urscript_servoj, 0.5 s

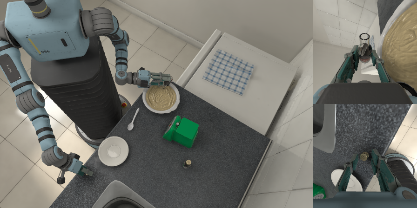R joints 57 -18 27 4 -71 -139, 558 11 27, 19 28 -94, -44 -84 -33, 36. L joints -31 11 127 -72 -88 13, 189 469 115, 16 97 -16, 28 -20 -94, 32. Torso joints 450. Camera 757 306 1106, -41 8 -91, 18 98 1
servoj([1.0002, -0.3121, 0.4626, 0.0614, -1.2307, -2.4206]) # right
rq_move(178) # right
servoj([-0.5493, 0.1868, 2.2159, -1.2481, -1.5356, 0.2240]) # left
rq_move(188) # left
set_torso([0.450])

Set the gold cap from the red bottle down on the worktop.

servoj([0.9308, -0.3102, 0.7793, 0.0682, -1.4881, -2.4194]) # right
servoj([-0.5290, 0.1493, 2.1088, -1.3793, -1.5052, 0.1326]) # left
rq_move(255) # left
